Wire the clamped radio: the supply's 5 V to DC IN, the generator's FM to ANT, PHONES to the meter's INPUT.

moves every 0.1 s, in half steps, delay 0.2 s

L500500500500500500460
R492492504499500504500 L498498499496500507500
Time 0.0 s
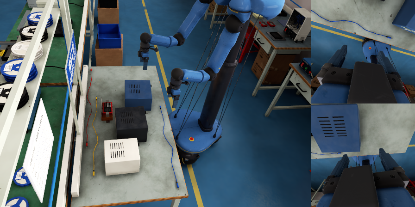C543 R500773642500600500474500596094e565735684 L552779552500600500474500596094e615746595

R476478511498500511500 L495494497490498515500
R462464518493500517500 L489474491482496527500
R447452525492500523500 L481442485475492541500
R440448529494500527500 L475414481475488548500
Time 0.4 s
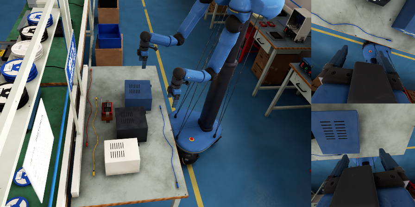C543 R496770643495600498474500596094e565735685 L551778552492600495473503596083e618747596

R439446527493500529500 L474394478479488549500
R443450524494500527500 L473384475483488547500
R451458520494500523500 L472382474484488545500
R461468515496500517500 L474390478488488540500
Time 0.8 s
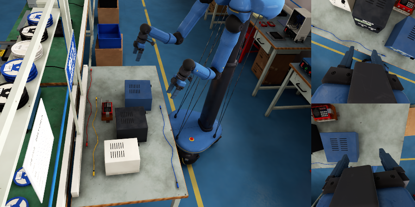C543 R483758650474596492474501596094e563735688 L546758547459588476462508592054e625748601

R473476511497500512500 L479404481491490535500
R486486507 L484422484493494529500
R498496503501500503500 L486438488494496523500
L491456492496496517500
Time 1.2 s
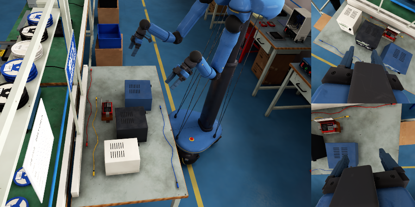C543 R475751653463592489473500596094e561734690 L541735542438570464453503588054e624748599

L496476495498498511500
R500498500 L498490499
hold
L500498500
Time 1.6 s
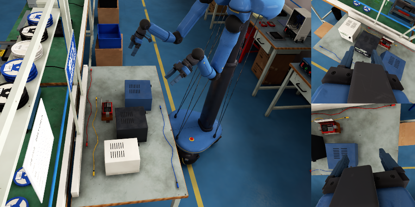C543 R475751653462592490473500596094e561734690 L539727541432562462451500587054e622748598

R500500500
L500500500
B502502497
B506506491
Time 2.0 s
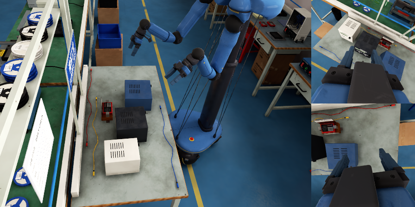C543 R475751653462592490473500596094e561734690 L539726541432562462451500587054e622748598

B511512481
B517517472
B522522464
B526527458
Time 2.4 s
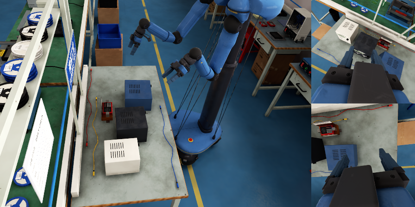C543 R473751656462592491478500597094e560734689 L532726542430562464455500589054e619748595

B530530452
B533532447
B534533444
B535534443
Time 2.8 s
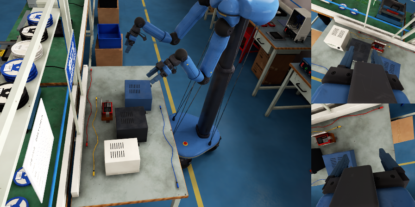C543 R464751663461592497491500600094e556734685 L506726542426562475468500595054e602748585

B535533443
B534532445
B531530450
B528528454
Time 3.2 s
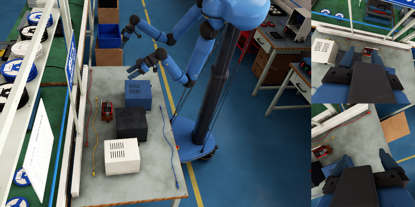C543 R455751676461592504509500600094e549734681 L475727549423562488485500599054e576748574

B523524460
B519520468
B514514477
B508509485
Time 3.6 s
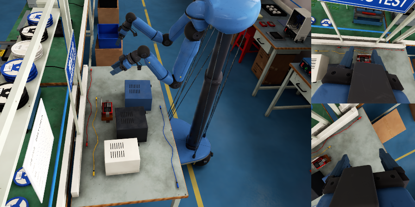C543 R449751687462592509522500597094e543734679 L451727558422562499498500600054e554748569

hold
hold
hold
hold
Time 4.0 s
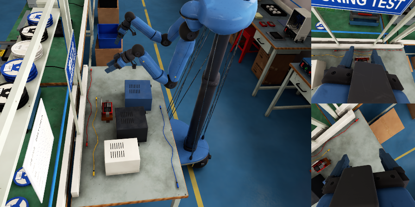C543 R447752690463592510526500597094e541734678 L445727561422562502502500600054e547748568

hold
hold
hold
R500504500 L500504500
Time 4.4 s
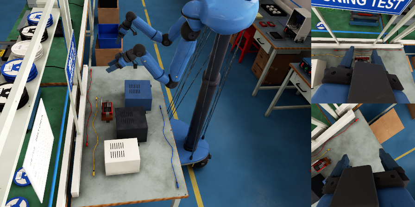C543 R449751690462592510526500597094e541734678 L447726561422562501502500600054e547748568

R502512500e500514500 L502512500e500514500
R504522500e500528500 L504522500e498528500
R502532500e498536500 L502532500e496536500
R498540500e500540500 L498540500e500540500
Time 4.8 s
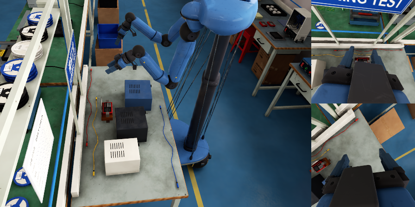C543 R448754690463592510526500597094e541735678 L446729561422562502502500600054e547749568

R498548500e502542500 L498548500e506542500
R500550500e504542500 L500550500e508542500
R500546500e502542500 L502546500e506542500
R502542500e500542500 L502540500e502542500
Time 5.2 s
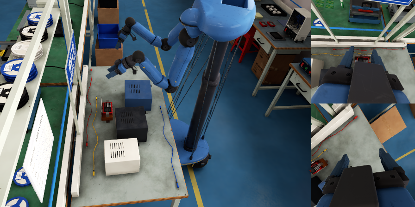C543 R448763690463592510526500597094e541744678 L446739561422562502502500600054e548757568

R502538500e500540500 L500538500e498540500
R500536500e500538500 L500536500e498540500
R500538500e500538500 L500538500e500540500
R500538500e500538500 L500538500e498540500
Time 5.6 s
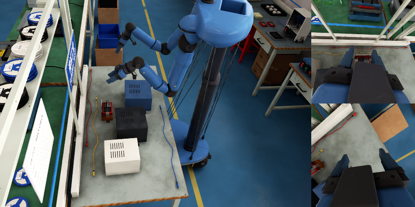C543 R448773690463592510526500597094e542754678 L446748561422562502502500600054e549767568

R500538500e500540500 L500540500e500540500
R500540500e500540500 L500540500e502540500
R500538500e500540500 L502538500e500540500
R500540500e500540500 L502538500e498540500
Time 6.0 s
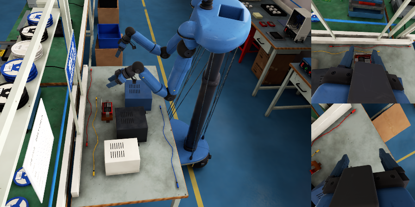C543 R448782690462592510526500597094e542763678 L446757561422562502502500600054e549776568

R500540500e500540500 L500540500e500540500
R502540500e500540500 L500540500e500540500
R502538500e500540500 L500538500e498540500
R500538500e500540500 L500538500e498540500
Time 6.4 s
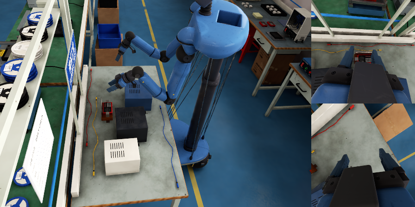C543 R448791690463592510526500597094e542771678 L446766561422562502502500600054e549785568

R500538500e498540500 L500538500e498540500
R500538500e500540500 L500538500e498540500
R500538500e500540500 L500538500e500540500
R500536500e498538500 L502536500e498540500
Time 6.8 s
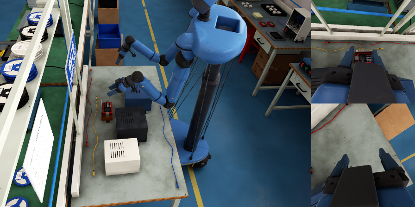C543 R448800690463592510526500597094e542781678 L446775561422562502502500600054e548794568

R500530500e496538500 L502530500e492540500
R500522500e496530500 L500522500e490532499
R500512500e498516500 L500512500e494516500
hold
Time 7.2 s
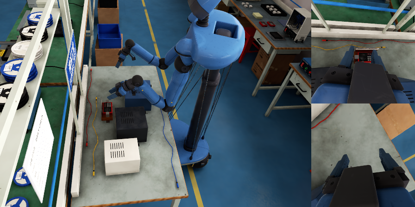C543 R448808690462592510526500597094e541789678 L446783561422562502502500600054e548803568

hold
L498492494504492508494
L495480488507482516500
L485462479511470523500
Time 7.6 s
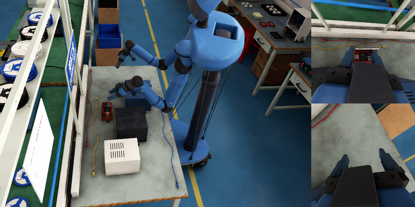C543 R448808690462592510526500597094e541791678 L446783561421561501501500600054e547805568

L472448470515458525500
L456442467515450511500
L446446469514450495500
L453460477511460489500
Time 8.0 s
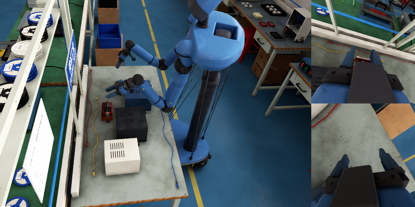C543 R448808690462592510526500597094e541791678 L441774556415549484476489596048e547805569

L467474486505470484500
L475480489503474482500
L473480488503474480500
L467480486501470476500
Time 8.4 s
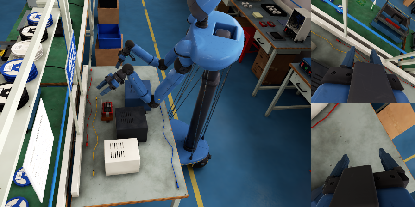C543 R448809690463592510526500597094e541791678 L432766551427559464448487584048e523797571

L502502500500500500500
L498498500
hold
hold
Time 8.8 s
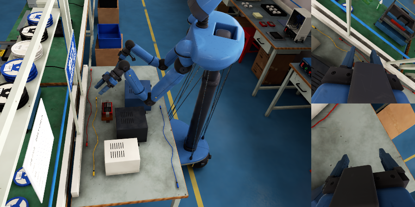C543 R448808690463592510526500597094e541791678 L430764550432562461442488581048e516794572

hold
R500498500
R500490500e500492500 L500492500e500490500
R500478500e500478500 L500478500e498476500
R502468500e502468500 L502468500e500468500
R502472500e502470500 L502472500e502470500
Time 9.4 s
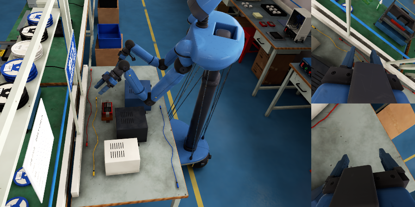C543 R448808690463592510526500597094e541791678 L430764550432562461442488581048e516793572

R502486500 L502486500e500484500
Le498496500
hold
R498498500 L498498500
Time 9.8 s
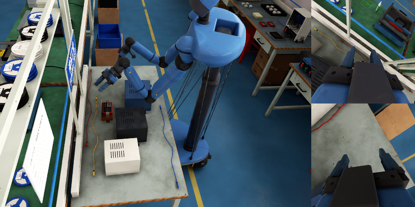C543 R448802690462592510526500597094e541785678 L430758550432562461442488581048e516787572

hold
L502498500500500498500
L498498500500494494500
L494502498499484488500
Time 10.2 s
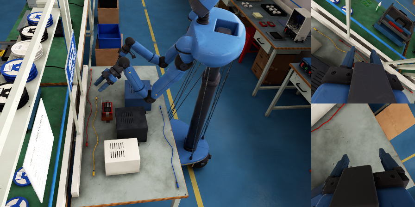C543 R448802690463592510526500597094e541785678 L430759550432562461442488581048e516788572

L489516485501472480500
L484532469505460474500
L481552449507452474500
L480568433509450478500
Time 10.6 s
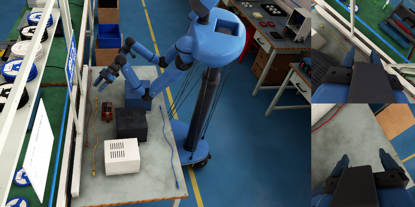C543 R448802690462592510526500597094e541785678 L429760549444568453432494573048e510784573

L486578427513452483500
L490580425515454487500
L496580428517456489500
L500582428517456491500
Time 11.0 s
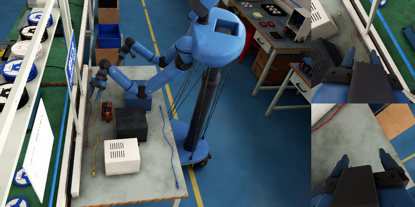C543 R448802690463592510526500597094e541785678 L424775535476579444410503543048e501777569

L504582430516460495500
L506582432516464499500
L508586434516466503500
L508586436514470509500
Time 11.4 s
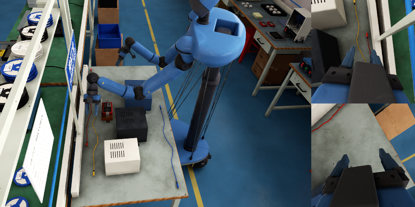C543 R448802690462592510526500597094e541785678 L424793519501587450401507511048e497772560

L503580444509476511500
L495568456505484510500
L488552471502492506500
L485540481502496504500
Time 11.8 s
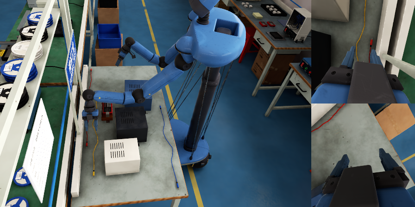C543 R448802690462592510526500597094e541785678 L425812505508591460401503488048e497770551

L488526491
L492512498
L496504500
hold
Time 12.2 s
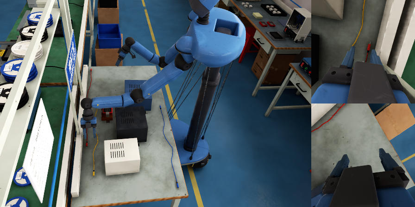C543 R448802690463592510526500597094e541785678 L423822500507592462402501483048e495766548

hold
hold
L496510498
L492522494498502500500
L492532492
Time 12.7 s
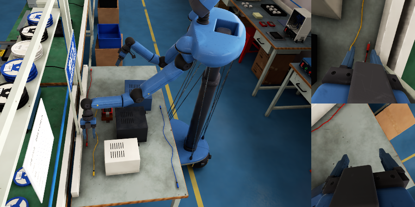C543 R448802690463592510526500597094e541785678 L422822500507592462401500483048e494766548

L494538492
L498534492
L500528494
L500522496
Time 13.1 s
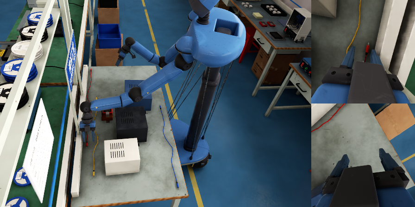C543 R448802690463592510526500597094e541785678 L421829498507592461401500484048e492762546

L500516496
L500510498
L500504500
hold
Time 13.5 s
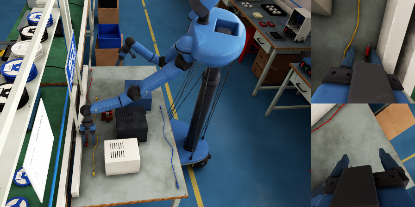C543 R448802690463592510526500597094e541785678 L421835497507592461401500484048e490759545

hold
L500500500500502500460
L500500500500502500460
L500500500500500500460
hold
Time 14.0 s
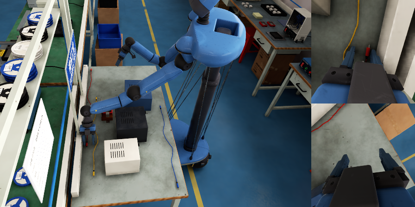C543 R448802690463592510526500597094e541785678 L421835497506592461401500485048e489758545

L500500500500500500460
L500500500500500500470
hold
hold
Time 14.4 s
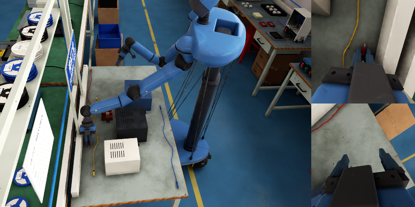C543 R448802690463592510526500597094e541785678 L421835497506592461401500485010e489758545

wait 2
R500494500e500494500 L502496500e500492500
R500482500e500480500 L502482500e500478500
R500468500e500466500 L500466500e500464500
R502460500e500460500 L500458500e500458500
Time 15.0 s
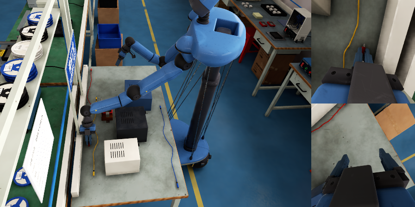C543 R448801690463592510526500597094e541785678 L421834497506592461401500485009e489758545

R502462500e502464500 L502462500e500462500
R502476500e502478500 L502476500e500476500
hold
hold
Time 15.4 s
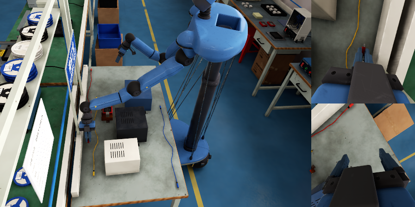C543 R448793690462592510526500597094e541777678 L421826497506592461401500485009e489749545

hold
hold
hold
L506484500
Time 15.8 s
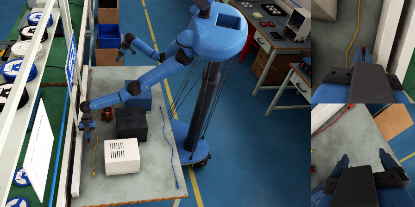C543 R448793690463592510526500597094e541776678 L421826497506592461401500485009e489748545

L512472501
R500500500 L524462497506506500500
L532450494512514501500
L539444490516522503500
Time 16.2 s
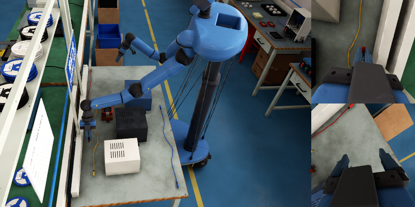C543 R448793690463592510526500597094e541776678 L422822497506592462401500485009e492753546

L547436481522536505500
L558428473529550510500
L562430469531556516500
L566438470527558522500
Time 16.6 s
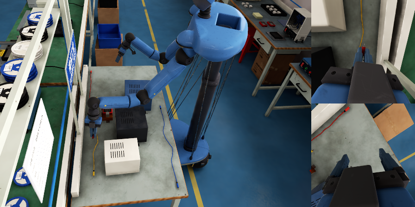C543 R448793690463592510526500597094e541776678 L432808494495597475400497508009e504765544

L570446474523558525500
L575454478516558527500
L585464485508556531500
L595474493498554534500
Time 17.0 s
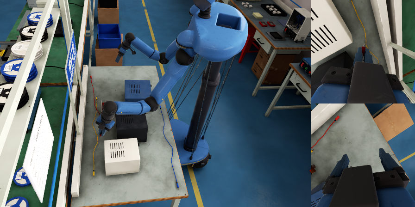C543 R448793690463592510526500597094e541776678 L447795488472596501415475547009e517771535

L604484506486552535500
L609494516474548531500
L613502527467544524500
L612510531463538516500
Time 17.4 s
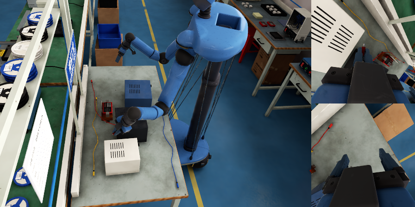C543 R448793690463592510526500597094e541776678 L468790488452587511450462578009e535779535

L612522530464534506500
L609536528466530498500
L601556522473522488500
L588574509479514481500
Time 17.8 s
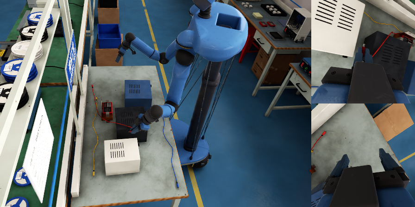C543 R448793690463592510526500597094e541776678 L493793495445584502478483596009e552788551

L557582491489504479500
L527580478495496480500
L505562474497492486500
L491542479498492492500
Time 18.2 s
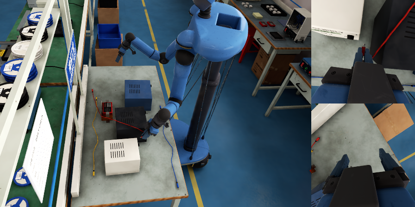C543 R448793690462592510526500597094e541776678 L509809495456590496485497599009e560790566

L489522487
L492508496
hold
hold
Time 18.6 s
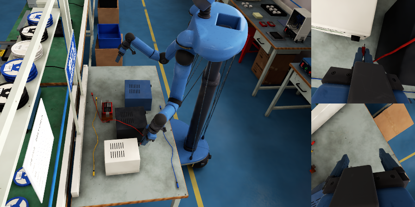C543 R448793690463592510526500597094e541776678 L508818492462592493481499598009e560790565

L500500498
L501508488500502500500
L503516476
L504520470498504500500
L504522468
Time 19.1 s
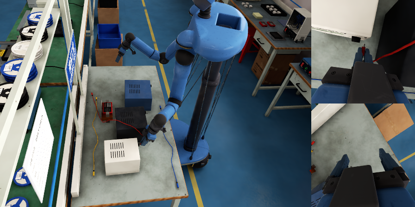C543 R448793690463592510526500597094e541776678 L508818490461592493481500598009e559790564

L504520472500502500500
L503516478500502500500
L503512484
L501508490
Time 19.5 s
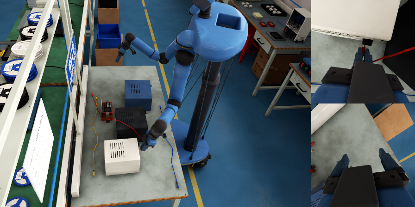C543 R448793690463592510526500597094e541776678 L508823484461592494484500599009e558790560

L496502494
L492500498
L492500500
L492500500
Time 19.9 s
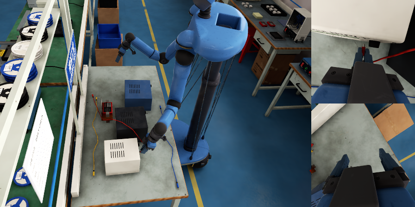C543 R448793690463592510526500597094e541776678 L508825481461592494484500599009e557790558

L490498497
L488498497
hold
hold
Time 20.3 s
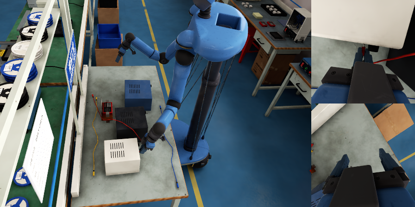C543 R448793690463592510526500597094e541776678 L506825481461592494484500599009e557789557

hold
L492500498
L488500497
L484498497
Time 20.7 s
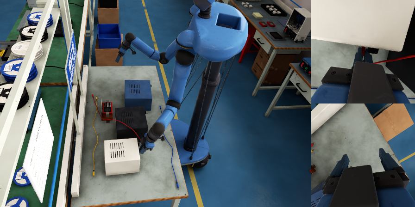C543 R448793690462592510526500597094e541776678 L506825481462592494484500599009e557789557

L482498497
L478498495498502504500
L476498495
hold
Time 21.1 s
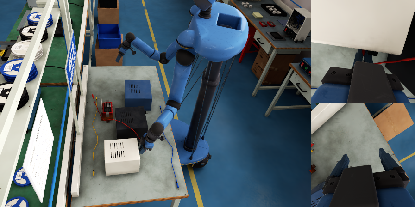C543 R449793690462592510526500597094e541776678 L505825481463593494484500599009e556789556

L482498497
hold
hold
L488498497
L494498500
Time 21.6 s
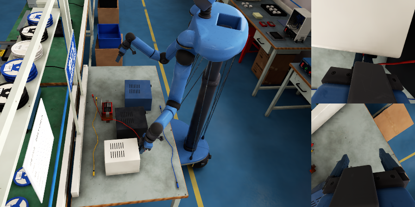C543 R449793690462592510526500597094e541776678 L504825481463593494484500599009e556789556

L500498500
L504498502
L504498502
hold
